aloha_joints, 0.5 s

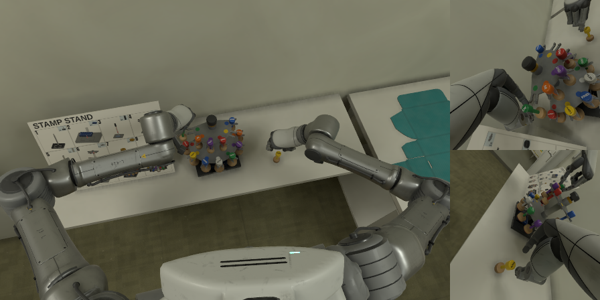R joints 16 62 -37 119 65 -49 -32, 537 -288 100, 22 -7 -97, 30 95 0, 19, tips 14 26 134, 16 75 136, 7 47 80, -11 43 71. L joints 65 44 -78 114 37 -60 40, 636 35 213, 18 16 -97, -64 77 1, 7, tips 16 -34 134, 17 -65 136, 7 -49 68, -11 -47 60. Torso joints 812. Base. Camera 81 28 1144, 43 -11 -90, -25 -97 0
[1.140, 0.767, -1.365, 1.988, 0.653, -1.043, 0.706, 0.07, 0.016, -0.034, 0.134, 0.017, -0.065, 0.136, 0.007, -0.049, 0.068, -0.011, -0.047, 0.060, 0.286, 1.077, -0.638, 2.084, 1.128, -0.863, -0.562, 0.18, 0.014, 0.026, 0.134, 0.016, 0.075, 0.136, 0.007, 0.047, 0.080, -0.011, 0.043, 0.071, 0.812, 0.000, 0.000, 0.000]

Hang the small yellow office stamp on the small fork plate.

[1.137, 0.766, -1.365, 1.988, 0.642, -1.042, 0.708, 0.00, 0.017, -0.046, 0.131, 0.019, -0.053, 0.131, 0.007, -0.048, 0.069, -0.011, -0.047, 0.060, 0.238, 1.060, -0.631, 2.077, 1.035, -0.833, -0.519, 0.18, 0.014, 0.027, 0.134, 0.016, 0.075, 0.136, 0.007, 0.047, 0.080, -0.011, 0.044, 0.071, 0.812, 0.000, 0.000, -0.001]
